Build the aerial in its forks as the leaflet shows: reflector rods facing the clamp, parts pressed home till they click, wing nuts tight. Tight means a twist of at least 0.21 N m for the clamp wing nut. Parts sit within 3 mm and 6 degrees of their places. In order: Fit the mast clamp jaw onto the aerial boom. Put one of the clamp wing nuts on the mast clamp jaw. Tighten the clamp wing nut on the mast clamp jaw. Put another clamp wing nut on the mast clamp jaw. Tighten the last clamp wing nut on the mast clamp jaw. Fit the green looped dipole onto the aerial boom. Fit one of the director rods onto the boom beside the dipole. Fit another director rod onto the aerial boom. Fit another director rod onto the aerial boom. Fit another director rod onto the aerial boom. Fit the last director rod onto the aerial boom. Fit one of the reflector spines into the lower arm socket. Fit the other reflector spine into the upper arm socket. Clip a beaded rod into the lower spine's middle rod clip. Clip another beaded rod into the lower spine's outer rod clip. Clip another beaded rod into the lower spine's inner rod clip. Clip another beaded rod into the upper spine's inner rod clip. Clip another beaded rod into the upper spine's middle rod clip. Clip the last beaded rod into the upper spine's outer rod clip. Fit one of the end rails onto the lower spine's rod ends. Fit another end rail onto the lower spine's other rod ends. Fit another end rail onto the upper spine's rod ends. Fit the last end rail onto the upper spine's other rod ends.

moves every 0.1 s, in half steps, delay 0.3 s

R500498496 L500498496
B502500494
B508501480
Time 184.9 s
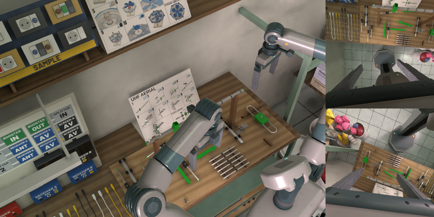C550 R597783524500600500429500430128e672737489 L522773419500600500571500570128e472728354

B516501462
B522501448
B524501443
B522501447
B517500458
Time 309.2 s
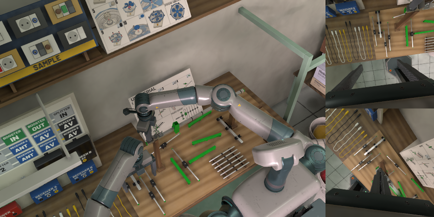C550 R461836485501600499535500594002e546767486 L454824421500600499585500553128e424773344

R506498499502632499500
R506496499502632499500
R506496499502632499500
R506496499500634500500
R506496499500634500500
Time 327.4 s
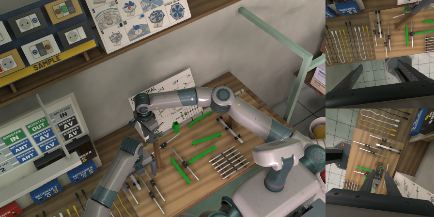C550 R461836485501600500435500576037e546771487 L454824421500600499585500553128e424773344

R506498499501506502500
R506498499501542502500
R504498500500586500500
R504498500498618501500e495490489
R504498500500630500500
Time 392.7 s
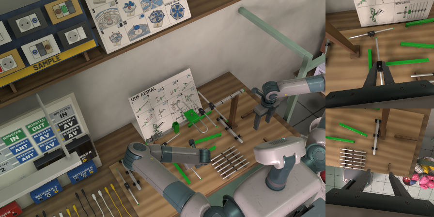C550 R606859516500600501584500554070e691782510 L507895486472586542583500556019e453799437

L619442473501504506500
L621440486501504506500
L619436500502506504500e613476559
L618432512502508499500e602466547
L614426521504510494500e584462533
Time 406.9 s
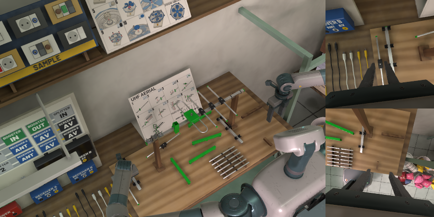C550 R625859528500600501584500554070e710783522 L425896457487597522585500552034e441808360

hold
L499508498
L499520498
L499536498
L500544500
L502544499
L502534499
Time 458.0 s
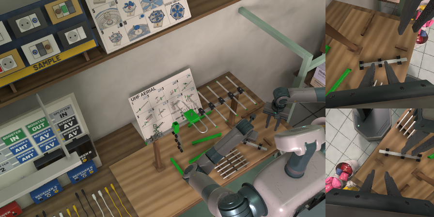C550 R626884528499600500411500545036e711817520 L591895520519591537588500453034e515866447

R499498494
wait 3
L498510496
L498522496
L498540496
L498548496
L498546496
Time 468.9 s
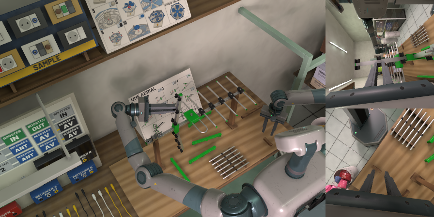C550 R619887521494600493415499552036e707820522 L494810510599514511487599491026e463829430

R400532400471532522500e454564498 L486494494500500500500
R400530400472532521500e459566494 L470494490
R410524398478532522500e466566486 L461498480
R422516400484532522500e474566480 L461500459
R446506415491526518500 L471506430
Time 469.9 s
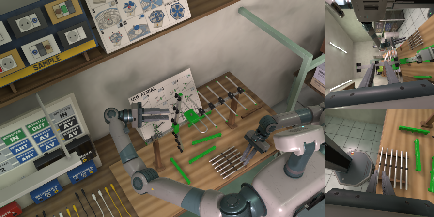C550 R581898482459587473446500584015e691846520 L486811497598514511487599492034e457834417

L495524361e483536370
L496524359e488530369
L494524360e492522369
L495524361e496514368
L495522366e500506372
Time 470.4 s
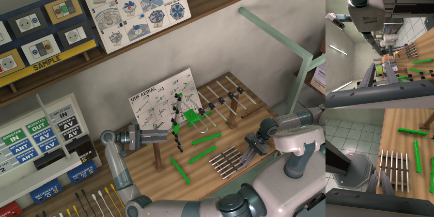C550 R581898481458587474447500585015e691846520 L484816471598514512487599492034e452842394

L497520374e504498379
L499514400e506494405
L500510428e505494435
L501506462
hold
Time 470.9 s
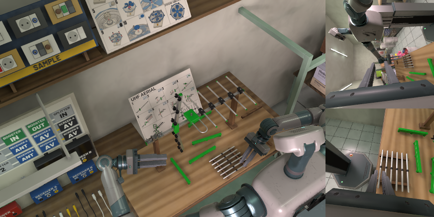C550 R581898481458587474447500585015e691847520 L482821443598514512487599492034e451844365

hold
hold
hold
hold
hold
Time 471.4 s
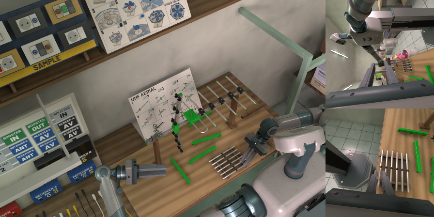C550 R581898481458587474447500585015e691847520 L482823434598513511487599492034e452844356

R504500500
L504500500
hold
hold
L504498498
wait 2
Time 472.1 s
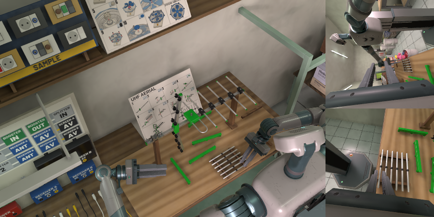C550 R581898481458587474447500585015e692846520 L482823434599513511487599492034e452844356

R500506500
R498514501499500503500
R498524501
R501532502
R501536502
R502538499
R502532499
R502522499
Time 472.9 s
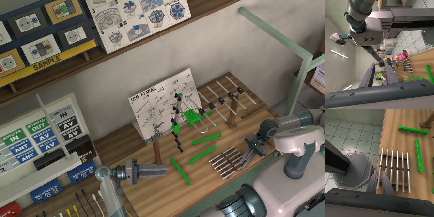C550 R581902481457586473447500585015e692848518 L482823434599513511487599492034e452844356

R502512499
hold
hold
R502498499500500500485
hold
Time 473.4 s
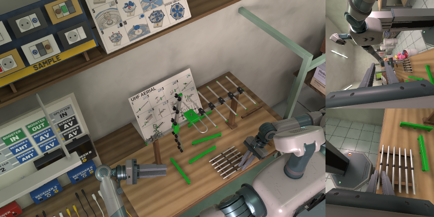C550 R581908481457586473447500585015e693850516 L482823434599513511487599492034e452844356

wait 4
R502500499
hold
hold
R502490499
R502480499
R500462500500502500500
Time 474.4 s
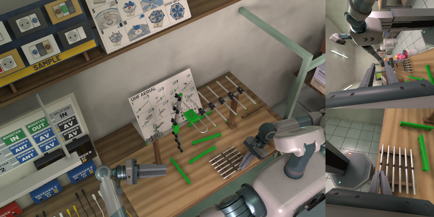C550 R581908481457586473447500585007e693851516 L482823434599513511487599492034e452844356

R494446501501504497500
R478428505501508493500
R460414509501514488500e418484546
R442404509501522484500e380484556
R429398511504530482500e352480557
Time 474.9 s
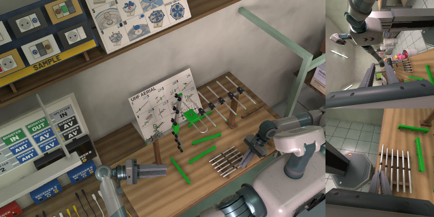C550 R580902482457587474448500586007e692849518 L482823434599513511487599492034e452844356

R426398508508536480500e332476554 L502498499
R426402504512540483500e323468545
R428412500512544485500
R432422499514544488500e335442528
R433434500515546490500e347418526
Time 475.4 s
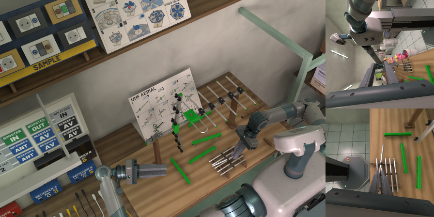C550 R567882484464592484466503594007e668846528 L482823434599513511487599492034e452844356

R433444500517546494500e359396522
R432456499516546496500e370392514
R429466498514546502500e380392503
R427478497513546503500e390398495
R423486494512546505500e391404484
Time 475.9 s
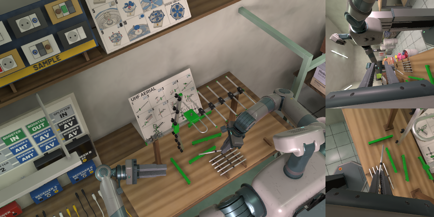C550 R551867484470595505498494600007e633832535 L482823434599513511487599492034e452844356

R418496492511546508500e393412474
R412502491510546511500e392438460
R404508488509544513500e394466451
R396512490507544514500e395468443
R387514494507544514500e400480441
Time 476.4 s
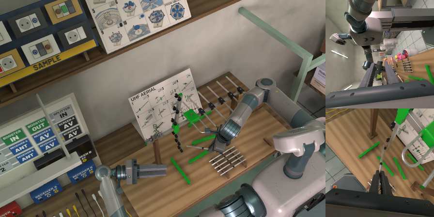C550 R534864484473593524532485594007e608810534 L482823434599513511487599492034e452844356

R381514504507546514500e404494434
R384518519507546514500e415516433
R395528536508544512500e428526438
R417542553511542508500e448530450
R443554565512538505500
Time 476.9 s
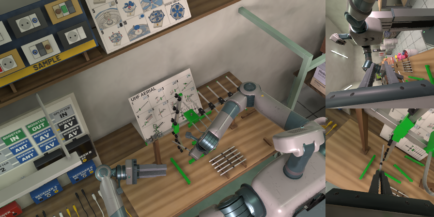C550 R511867483476589538563484576007e586803522 L482823434599513511487599492034e452844356

R471554557511528504500
R490544543508518503500
R501526524
hold
R504502504500502500500
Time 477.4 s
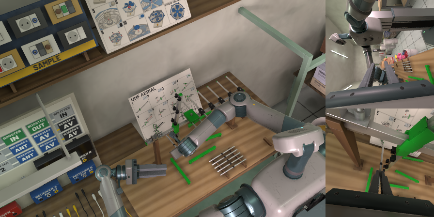C550 R495877495485585551582482554007e574810511 L482823434599513511487599492034e452844356

hold
hold
hold
hold
hold
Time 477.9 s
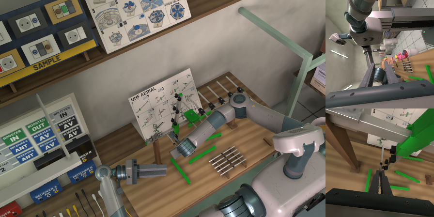C550 R496879496486585551583482552007e574811511 L482823434599513511487599492034e452844356

hold
R503496501
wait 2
R511494504
R519492506
R523492511
R523494511
R522494511
R519494511
R515494508
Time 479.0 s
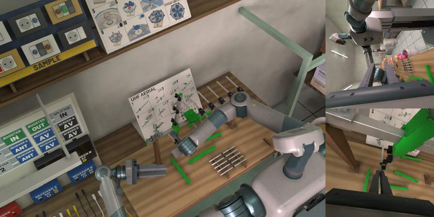C550 R498878497486585551583482552007e576811513 L482823434599513511487599492034e452844356

hold
hold
R506494504502502499500
hold
hold
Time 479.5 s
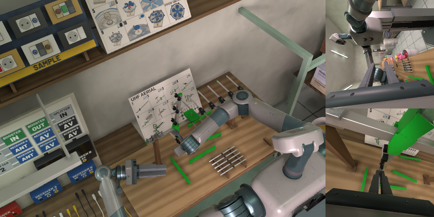C550 R500878499486585550583483553007e578811515 L482823434599513511487599492034e452844356

hold
R502498499500500500500
hold
hold
R504496500
R502498499
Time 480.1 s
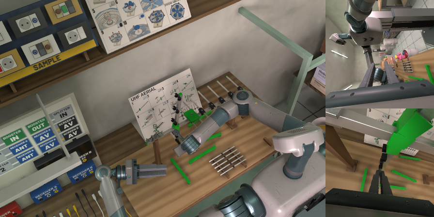C550 R501878499486585551583483553007e578811515 L482823434599513511487599492034e452844356

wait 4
R504496500500500500513
R505492502
hold
R504490498
R504482491
R506468481500498500500
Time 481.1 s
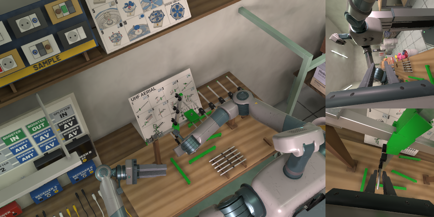C550 R501878499486585551583483553020e578811515 L482823434599513511487599492034e452844356

R509452469498492501500
R512442458496484500500
R514440453494474501500
R517446449491464500500
R520458447491458500500
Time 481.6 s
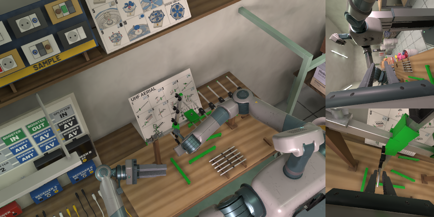C550 R501874497485585550582483554020e578808515 L482823434599513511487599492034e452844356

R524468445492456502500
R532480448495454503500
R538490451495454503500
R545500461495454503500
R548510467493454504500
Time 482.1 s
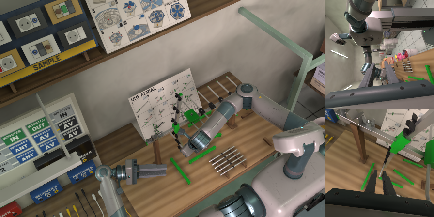C550 R504863486473587540566487574020e582802519 L482823434599513511487599492034e452844356

R553522476492454506500
R555530481491454509500
R559536488491454509500
R561540492489456510500e611536547
R562546498490456512500
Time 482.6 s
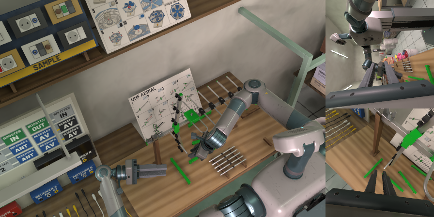C550 R513864478459588525538491592020e593804527 L482823434599513511487599492034e452844356

R566550502488456513496
R573554508489456514500
R581556513489456514500
R590556517490456516500e668524518
R599556522492458515500e672508512
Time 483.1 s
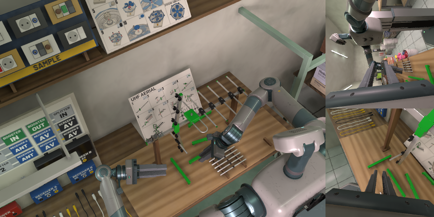C550 R525873476447585504506499600016e617813537 L482823434599513511487599492034e452844356

R608552524493460517500e671494501
R616548524495462516500e663480494
R620544524497464515500e651466488
R623542525498468514500e630454483
R622540523499472512500
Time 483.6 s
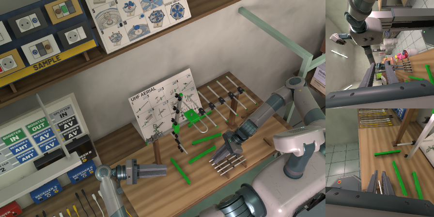C550 R544885480441578481474505597016e653818540 L482823434599513511487599492034e452844356

R615536523501476511500e596448481
R591526516502480508500e571464482
R564518510e552488483
R535510502501492502500e529498490
hold
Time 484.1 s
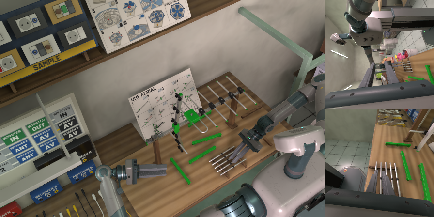C550 R569895485439572466453502588016e682810536 L482823434598513511487599492034e452844356

hold
hold
hold
hold
R502498499
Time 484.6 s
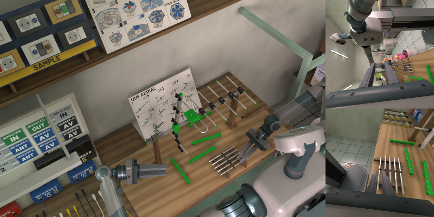C550 R578897487440570462447500585016e689808534 L482823434599513511487599492034e452844356

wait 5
R500500496
hold
hold
hold
R498506496
R497512495
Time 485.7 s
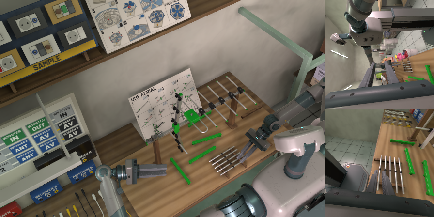C550 R577897487440570462447500585016e689808534 L482823434599513511487599492034e452844356

R497524495
R498532496
R499538498
R501538497
R501532497
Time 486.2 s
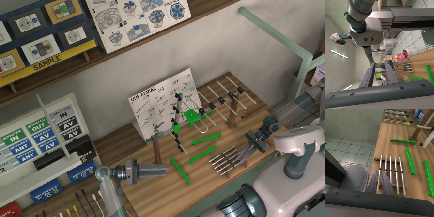C550 R577900486440570462447500585016e688810534 L482823434599514511487599492034e452844356

R501524497503500501500
R502514499
hold
R502500499500500500500
R502498499500500500484
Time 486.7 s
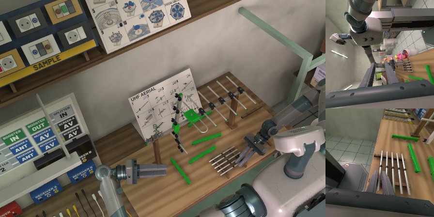C550 R576907486440571463447500585016e686815534 L482823434599514511487599492034e452844356

hold
hold
hold
hold
hold
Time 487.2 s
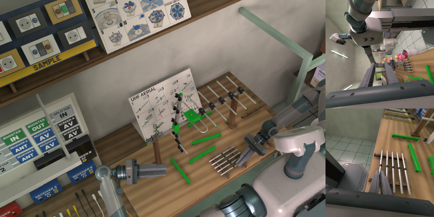C550 R577908486440571463447500585007e686816534 L482823434599513511487599492034e452844356

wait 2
R501490497
R501482497e496484504
R501466497498500501500
R497454495496500502500
R486452489490502507500e504488500
R471456483482506514500e505508497
R453466479474510520500e496532496
R436474481469516523500
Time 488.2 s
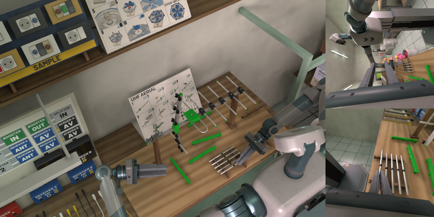C550 R576902486439570462447500585007e687812534 L482823434599513511487599492034e452844356

R419480487468522521500
R409484492470528520500e453552504
R412490495476530514500e415502527
R423494499481530507500
R432500503487528502500
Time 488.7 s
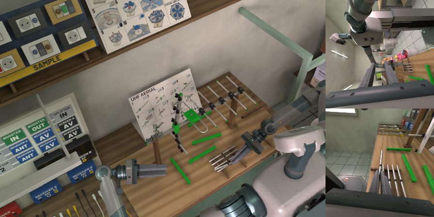C550 R566896483429555456453509588007e685818534 L482823434598514511487599492034e452844356

R430504508489532496500e366450532
R424508509493536490500e356460521
R420512511496542484500e347464513
R421514513503542479500e350466504
R424514514505542475500e353472494
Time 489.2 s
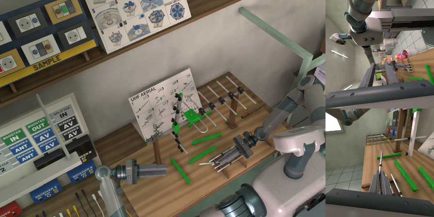C550 R548895483417544466472521594007e664815540 L482823434599513511487599492034e452844356

R427512515509540473500e358476485
R428508517511538472500e366478478
R429506518514536470500e368482470
R428502517514536470500e372486464
R429500516514536470500e365476454
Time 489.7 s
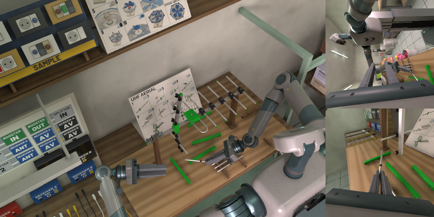C550 R531898486418556491504522597007e633808541 L482823434599513511487599492034e452844356

R431498515515536472500
R433498514518536473500
R439500513518538478500
R444500513520540481500
R454502512519542484500
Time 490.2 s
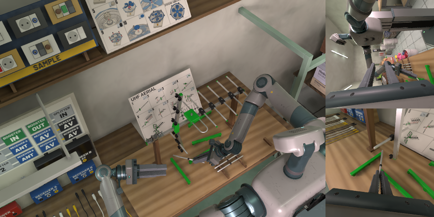C550 R515899490433572517533509594007e605804533 L482823434599513511487599492034e452844356

R462502513519542488500
R469502514516544492500
R475500517516544496500e437540438
R482496518516542501500e458556452
R487494522515540503500e468558458
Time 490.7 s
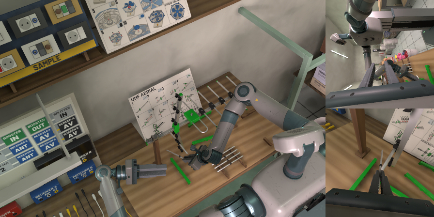C550 R503900493453576544558490581007e580800518 L482823434599513511487599492034e452844356

R492494520511534504500e477542469
R497492515509524504500e484528477
R499494507504514503500e487512484
hold
R501496502501502502500
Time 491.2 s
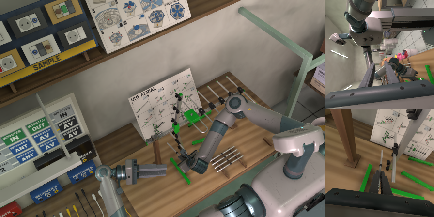C550 R498900497470571563580482558007e570810508 L482823434599513511487599492034e452844356

hold
hold
hold
hold
hold
hold
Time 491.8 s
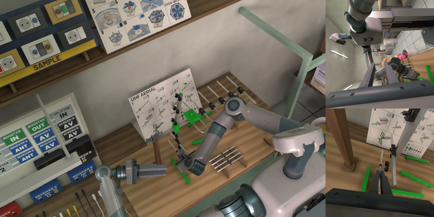C550 R498899498473570566583482552007e569811506 L482823434599513511487599492034e452844356

R503496501
hold
hold
R503498501
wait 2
R512498505
R522496511499500498500
R526494516
R527494518
R524494512
R522496511
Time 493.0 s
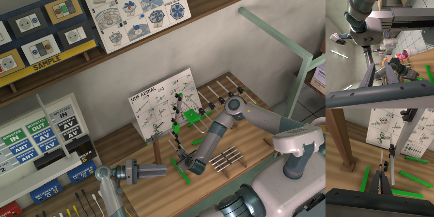C550 R500899500473570566583482553007e571810508 L482823434599513511487599492034e452844356

hold
R509496504
hold
hold
hold
